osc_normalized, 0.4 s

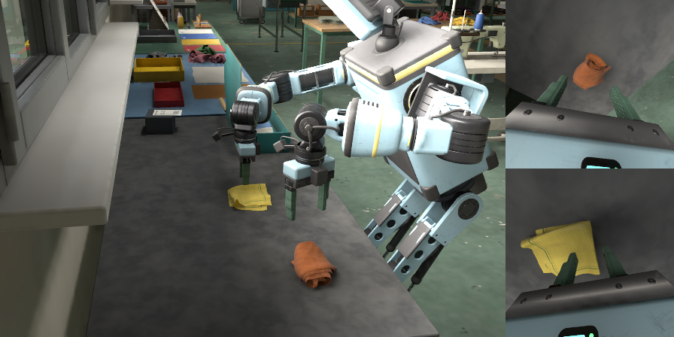R 553 26 50, 1 0 -100, -1 -100 0, 47. L 483 463 161, 0 1 -100, -92 -40 0, 80. Base. Camera 801 1470 710, -17 -90 -40, -98 18 2

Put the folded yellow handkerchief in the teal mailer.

[0.002, 0.001, -0.133, 0.000, 0.000, 0.000, 0.14, 0.000, 0.000, 0.000, 0.000, 0.000, 0.000, -0.45, 0.000, 0.000, 0.000]
